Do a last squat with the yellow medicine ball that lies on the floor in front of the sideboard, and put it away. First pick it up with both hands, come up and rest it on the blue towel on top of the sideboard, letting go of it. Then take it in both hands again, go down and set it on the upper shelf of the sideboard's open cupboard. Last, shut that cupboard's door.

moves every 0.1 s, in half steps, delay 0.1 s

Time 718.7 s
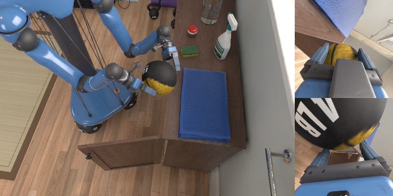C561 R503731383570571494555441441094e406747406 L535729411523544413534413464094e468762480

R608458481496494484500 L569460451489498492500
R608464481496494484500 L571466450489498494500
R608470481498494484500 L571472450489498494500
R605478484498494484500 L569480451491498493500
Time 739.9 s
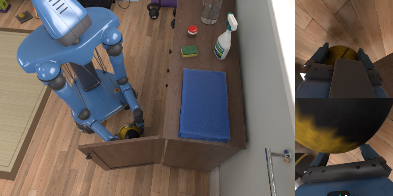C561 R437929378507594535561524424094e374854407 L474927403497598478556484419094e441858487

R570410481488494476500 L532406469479482493500
R572404481488494476500 L534402468476482492500
R572400483488492476500 L536398470474482492500
R573400485488492476500 L536396470474484492500
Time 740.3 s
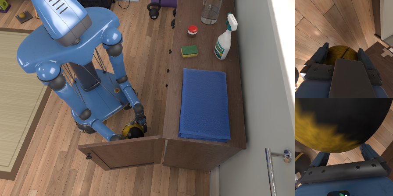C561 R448911371515595526568509428094e376853406 L482909399508594467560469426094e440858489

R571400485488492474500 L536394470474486492500
R569398487488492474500 L534394470474486490500
R569396489488492474500 L534394472474486490500
R567396492488492474500 L534392474474486490500
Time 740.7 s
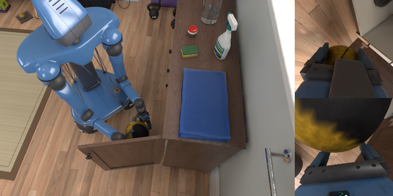C561 R460891365526595516574491433094e382850403 L492889396522587456561453436094e440858489

R567394492488492474500 L534390474474488488500
R568394493488492474500 L532390475474488488500
R566394496489490471500 L533390477476488488500
R566392498489490471500 L533390479474490488500
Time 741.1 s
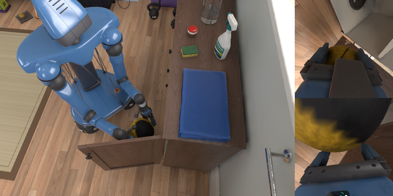C561 R472870360538592507576472441094e389846400 L501868394537577448558437448094e442858486

R567394500490490473500 L533390481474490488500
R567396502490490473500 L536392482475490486500
R561406505490492475500 L532402485476492488500
R556418509492492477500 L528416486478492489500
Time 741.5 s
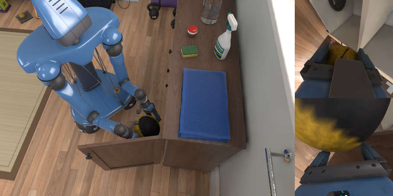C561 R484849357552586500575455451094e397840395 L511848392550565443551424460094e446857480

R544438511497494480500 L518434487483494493500
R532456513500494486500 L508452489485498496500
R523470515 L500468488486500500500
R513482516503498491500 L494478489
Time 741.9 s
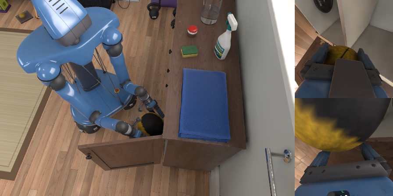C561 R492838355559581497572446457094e403836393 L517836392558556441546418467094e449856476

hold
hold
R521482517503496491500 L500476488488500502500
R535472519502494488500 L511466490486498498500
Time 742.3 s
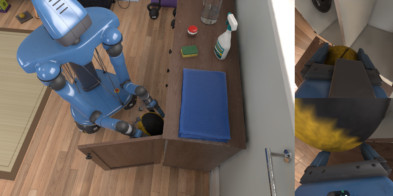C561 R493837355560580496572445458094e403836393 L518835392559555441545417468094e449856476

R552458522499492482500 L525452490481498493500
R570448523495490479500 L537440490478496489500
R589440527494488475500 L552432494477494483500
R604438528493486471500 L564430496477494479500
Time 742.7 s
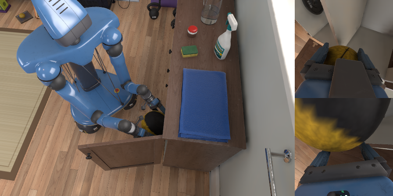C561 R502830355566575495569437463094e407832392 L525829393565548440540412473094e451855474

R610444531493486471500 L572438497477494479500
R615454535493486471500 L576450496477492479500
R615468537494486473500 L576464494479494479500
R611476539494486475500 L573472491479496481500
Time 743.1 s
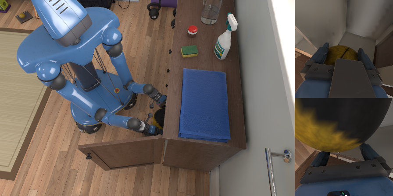C561 R524821356578562493559423475094e416824392 L543819396576530443526405484094e456854472

R603484539496488476500 L567480488481496483500
R595492538499488478500 L560486485481498485500
R581496536499490480500 L550492482482502487500
R568498534500490484500 L539494480484504490500
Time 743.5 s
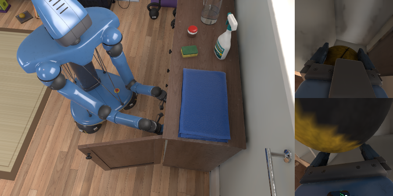C561 R545821357586550492549414484094e424814393 L561819397584515447512401491094e461853472

R554502532502492486500 L527498478485504492500
R541502532502492488500 L518498475485506494500
R534502533502492490500 L510500474487506496500
R527502532 L504498475488506498500
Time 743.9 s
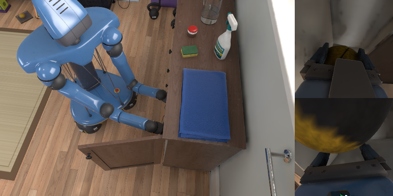C561 R555824356590543491542410488094e429806393 L571823397585507448505400495094e463852472

R521502533505494493500 L498498476488508498500
R519500533505494493500 L498496474
R517498532505494493500 L496494476
R513498528505494493500 L495492481488508500500
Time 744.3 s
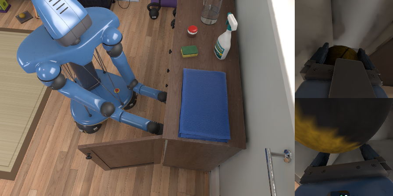C561 R558827355591541490540409490094e431802392 L573826396586504449503400497094e464852472

R509496517503494491500 L496496490488506502500
R505496503501494492500 L501498504488502504500
R500494488501496492500 L507498517489500506500
R494494477499498492500 L508500527493498505500
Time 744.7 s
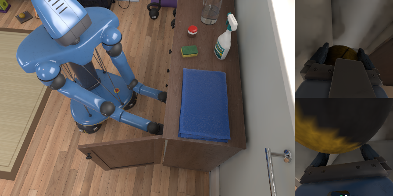C561 R559827355592539491538408492094e431800392 L573827397585503448503400500094e463852472

R489492479497500494500 L498496525498496502500
R489494496497500496500 L486492516500496500500
R488494504499498496500 L479488511504496497500
R487492506499498496500 L475486510506496499500
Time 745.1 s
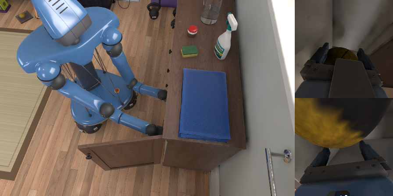C561 R557826352593535491535406494094e429803390 L573826402587504450505400502094e462853474

R481490509 L469482509508494499500
R473490510500500498500 L463482510508494497500
R465490511497500496500 L453482511508494497500
R455490513497498496500 L441480509510492496500
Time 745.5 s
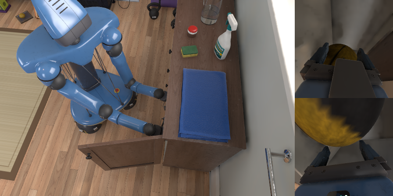C561 R553824354594533492533406494094e425812392 L566823404589505454504400497094e458854476

R441490513498496498500 L428480503512490496500
R429490509496496499500 L417482499511490494500
R418492505496496499500 L408482496509490495500
R409492500496494499500 L402482493509490495500
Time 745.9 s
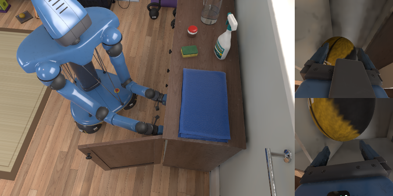C561 R540822357595531492531405498094e415826395 L550819405592506460501401489094e450856479

R404492495494494499500 L399484487507490493500
R404494493494494499500 L401486485505490493500
R414494491496496501500 L411488488505492493500
R428496491496496501500 L425490489503494493500
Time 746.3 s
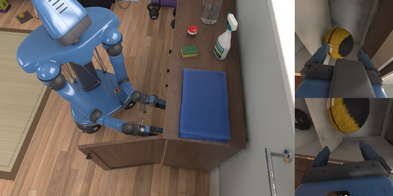C561 R518821356595530495531405503094e401838396 L528815403595503468497401483094e443857482

R448496494496496501500 L446492492501496496500
R467498497 L465496493502498498500
R484498499 L483498497
hold
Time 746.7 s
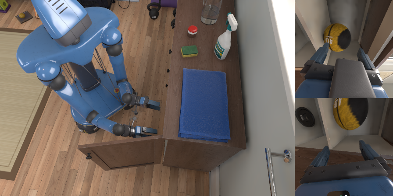C561 R506820355595531496531405506094e394843397 L515814402596500471495402481094e441857483

hold
hold
R500496500 L500496498
R500488500e500488500 L500488500e500490498
R500480500e500478500 L500480500e500478500
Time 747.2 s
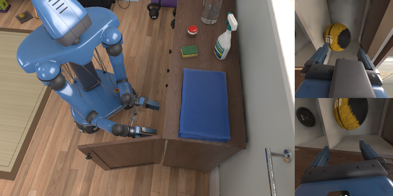C561 R505820355595531496531405506094e394843396 L515813401596500471495402481094e441857482

R500474500e500472500 L500474500e500472500
R500470500e500468500 L500468500e500468500
R500460500e502462500 L500460500e500462498
R500452500e502458498 L500454500e501460496
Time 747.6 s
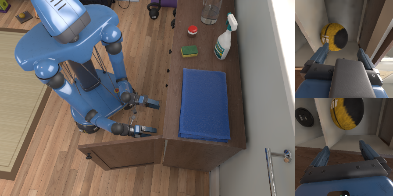C561 R506814355595531496531405506094e394837396 L515807401596500471495402481094e441851482

R500450500e504458497 L500452500e501460494
R500454500e502458498 L500454500e501460496
R500460500e500460500 L500460500e500460500
R500458500e500460500 L500458502e500460500
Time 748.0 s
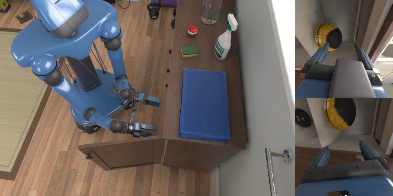C561 R506804355595531496531405506094e394828396 L515797401596500471495402481094e441842481

R500462500e500460500 L500462502e500460502
R500460500e500460500 L500462500e500460500
R500460502e500460500 L498460500e500460498
R500460500e500460500 L498460500e500460500
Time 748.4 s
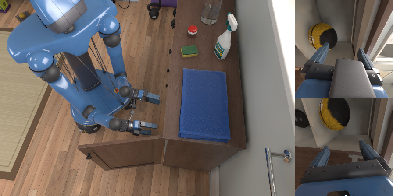C561 R506795355595531496531405506094e394819396 L515788401596500471495402481094e441834481

R500458500e500460500 L500458500e500460498
R500460500e500460500 L500460500e500460498
R500462500e500460500 L500462500e500460500
R498464500e498462500 L500462500e500460502
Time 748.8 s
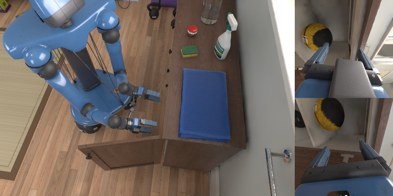C561 R506786355595531496531405506094e395810396 L515779401596500471495402481094e441825481

R498458500e500460500 L500458500e500460500
R500458500e500460500 L500460500e500460500
R500460500e500460500 L500462500e500460500
R500460502e500460500 L500458502e500460500
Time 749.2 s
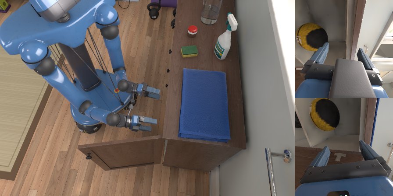C561 R506777355595531496531405506094e394801396 L515770401596500471495402481094e441816481

R500460500e500460500 L500460502e500460500
R500458500e502460500 L500458500e500460498
R500460500e500460500 L500460500e500460498
R500460500e500460500 L498460500e500460500
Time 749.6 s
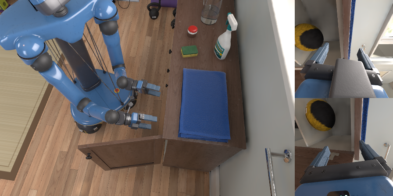C561 R506768355595531496531405506094e394792396 L515761401596500471495402481094e441807481

R500462500e500460500 L498462500e500460502
R500462500e500460500 L500462500e500460500
R500458500e500460500 L500458500e500460498
R500458500e500460500 L500460500e500460498
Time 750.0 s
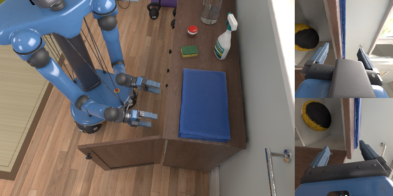C561 R506759355595531496531405506094e394783396 L515752401596500471495402481094e441798481

R498460502e500460500 L500460500e500460500
R498462502e498460500 L500460500e500460500
R500460500e500460500 L500460500e500460500
R500460500e502460498 L500460500e500460500
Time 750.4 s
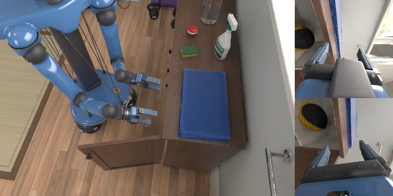C561 R505750355595531496531405506094e394774396 L515743401596500471495402481094e441789481

R500460500e500460500 L500460500e500460500
R500464500e498460500 L500464502e498460502
R500470500e496462503 L500470502e497460507
R500478500e496472503 L500478500e499470504
